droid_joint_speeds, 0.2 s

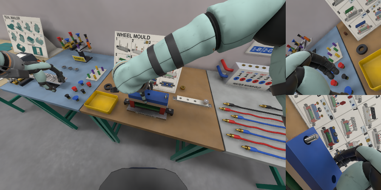R joints 134 29 -107 106 120 -101 142, 463 -17 964, -8 -26 -96, 96 -29 0, 65, tips 13 1 104, 20 78 106, 5 78 106. L joints 54 113 -26 130 111 -74 70, 438 330 1052, 0 0 -100, -100 0 0, 37, tips 13 -15 105, 20 -64 105, 6 -64 105. Torso joints 188. Base. Head 1 39. Camera 180 3 1302, 64 1 -77, 1 -100 0

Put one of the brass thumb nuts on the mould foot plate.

[0.07, 0.10, 0.12, -0.05, 0.17, -0.15, -0.10, 0.19, 0.000, 0.000, 0.000, 0.000, 0.000, 0.000, 0.000, 0.000, 0.000, 0.11, -0.87, 0.06, -0.07, -0.27, -0.72, 0.38, 0.49, 0.000, 0.010, 0.000, 0.000, -0.012, 0.000, 0.000, -0.011, -0.003, 0.006, 0.000, 0.000, 0.00, 0.00, 0.00]
